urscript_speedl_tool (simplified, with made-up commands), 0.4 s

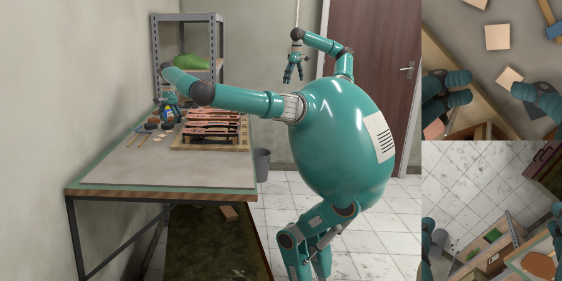R 451 273 1802, 0 100 0, -72 0 -69, 126, tips 0 -75 146, 12 74 147, -12 74 147. L -185 404 1409, 1 100 0, -74 0 68, 38, tips 0 28 130, 12 -27 131, -12 -27 131. Base. Camera 466, 0 33 95, 100 1 0

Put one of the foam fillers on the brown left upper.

right: speedl(in_tool([0.000, 0.000, 0.000, 0.00, 0.00, 0.00]), a=5)
right: rq_move(0)
right: set_thumb([0.000, 0.000, 0.000])
right: set_index([0.000, 0.000, 0.000])
right: set_middle([0.000, 0.000, 0.000])
left: speedl(in_tool([0.088, 0.010, 0.073, 0.00, 0.01, -0.25]), a=5)
left: rq_move(178)
left: set_thumb([0.000, 0.000, 0.000])
left: set_index([0.000, 0.000, 0.000])
left: set_middle([0.000, 0.000, 0.000])
set_base([0.000, 0.000, 0.000])
